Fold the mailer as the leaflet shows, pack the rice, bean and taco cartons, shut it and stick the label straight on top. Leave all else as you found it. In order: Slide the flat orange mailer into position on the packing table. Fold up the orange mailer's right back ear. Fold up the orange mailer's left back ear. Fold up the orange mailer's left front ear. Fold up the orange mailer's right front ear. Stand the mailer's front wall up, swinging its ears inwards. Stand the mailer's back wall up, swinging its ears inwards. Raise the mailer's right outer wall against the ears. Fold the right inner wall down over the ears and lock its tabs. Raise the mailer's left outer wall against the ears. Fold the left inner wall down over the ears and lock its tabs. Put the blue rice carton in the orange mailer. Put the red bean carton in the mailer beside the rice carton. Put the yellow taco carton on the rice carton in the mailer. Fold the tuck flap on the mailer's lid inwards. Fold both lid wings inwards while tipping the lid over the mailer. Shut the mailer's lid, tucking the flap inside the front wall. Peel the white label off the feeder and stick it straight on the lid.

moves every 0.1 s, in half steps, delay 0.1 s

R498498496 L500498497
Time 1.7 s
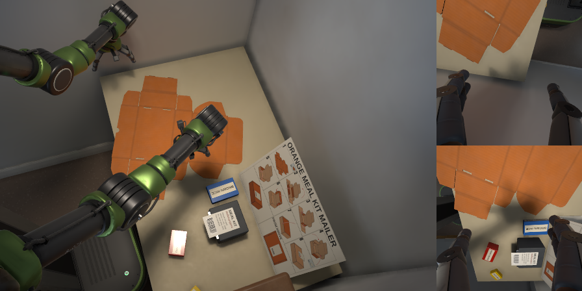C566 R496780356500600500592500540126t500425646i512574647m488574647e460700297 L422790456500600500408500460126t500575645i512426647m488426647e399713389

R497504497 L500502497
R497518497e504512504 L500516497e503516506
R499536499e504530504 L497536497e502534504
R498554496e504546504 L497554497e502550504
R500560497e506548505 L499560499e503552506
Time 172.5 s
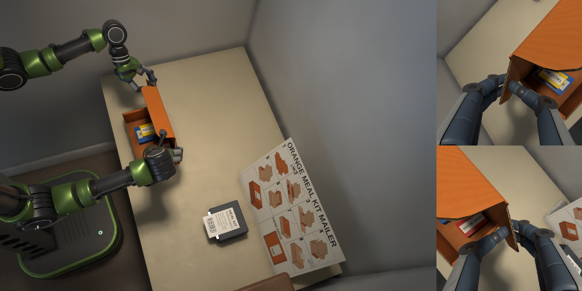C566 R485785364543579543589470466000t500492643i512505645m488507646e396738301 L460785429562579498458530414000t500506643i512493646m488491646e355737405

R479500508513540519500 L491500481478460505500
R481500509516540518500 L491500481476460505500
R481500509517538516500 L491500481477462503500
R482500512517538516500 L493502481478462501500
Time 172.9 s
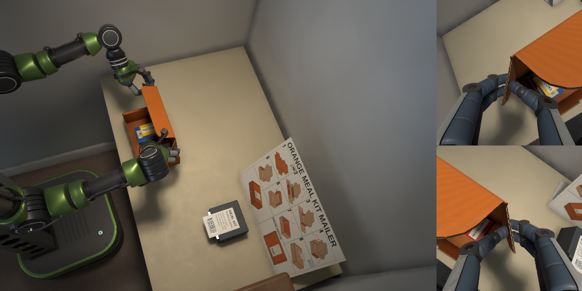C566 R483785365544581538581482443000t500492643i512505645m488506645e392738299 L458785426559581502479518404000t500506643i512493646m488492645e351738402

R482500512518538514500 L496502480477462498500
R484500512519538515500 L496502480475462497500
R484500512522536514500 L497502481476462496500m500524487
R485500513523536512500 L498502479475464493500
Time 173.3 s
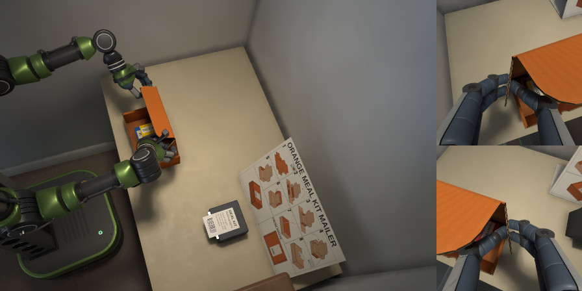C566 R480786366546581536567496425000t500492644i512505645m488505645e387739297 L457785424558581505502504400000t500506644i512493645m488493645e347738400

R485500515524536511500 L500502480475464491500
R486500516525536509500t500527483m500478488 L500502480476464489500
R486500516525536507500 L502502481476462489500
R487502514526534505500 L499504482478466486500
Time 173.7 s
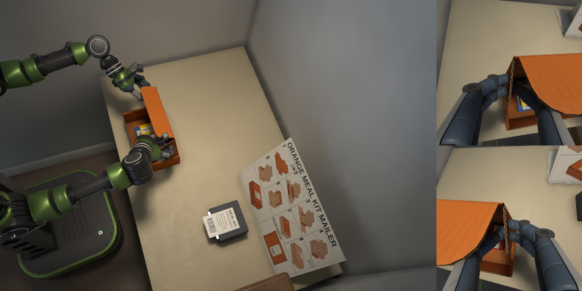C566 R478786368548580536549510413000t500491644i512505645m488505645e382739294 L457785421560580507523490403000t500507644i512493645m488493645e341739397

R482506510527524494500 L493508481483476479500
R474512504527512484500 L481514483490488469500m500522489
R467518496528500473500 L472520483497500463500
R465524491527492468500t500528482m500480490 L465526484504506458500
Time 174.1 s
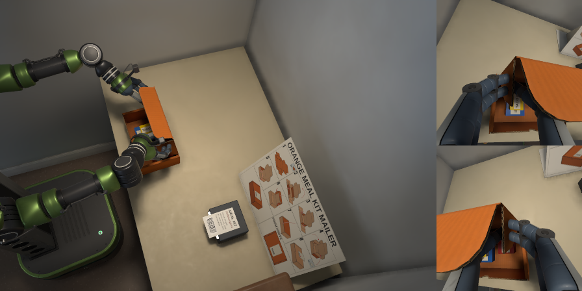C566 R476787369556572541537522410000t500491644i512505645m488504644e374738290 L456786418569572508534478409000t500507644i512493645m488494644e333738393

R464528488525490463500 L465530484506510457500
R466532489522488461500 L467534485509512456500
R466536489519490458500 L469538486513510456500
R467538490517490457500 L471540487517508457500t500471481i500522489
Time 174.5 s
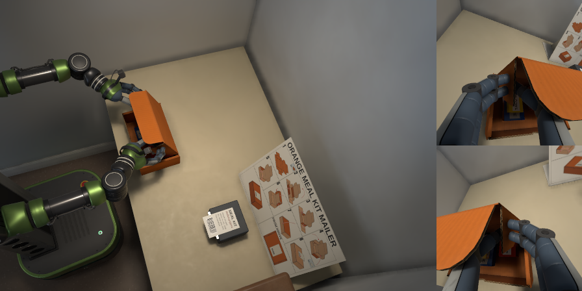C566 R471791367567553552546526415000t500490644i512505645m488505644e368737287 L451790416584553507524474407000t500508645i512493645m488494644e327738390

R468542492515492456500 L473542488519508458500
R472544494515492456500 L474544489519508458500
R476546494513492456500 L479546488521508459500
R480544495513492457500 L483544490520506461500t500477487i500517492m500516493
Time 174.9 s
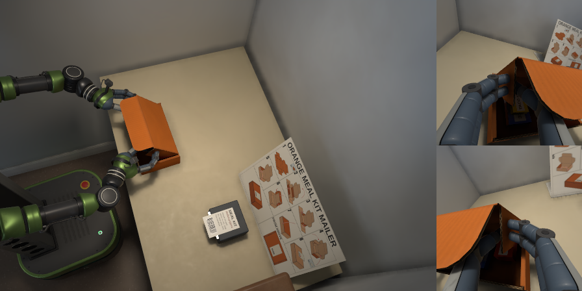C566 R466797365576530558554521418000t500490645i512505645m488505645e368737288 L446796415595530509516479403000t500508645i512493645m488494645e328738389

R486532498509494471500 L488530492515504472500t500492496i500506498m500506498
R493518501505496485500 L495516496t500501500i500499500m500499500
Lt500502500i500498500m500498500
Lt500503499i500497500m500497500
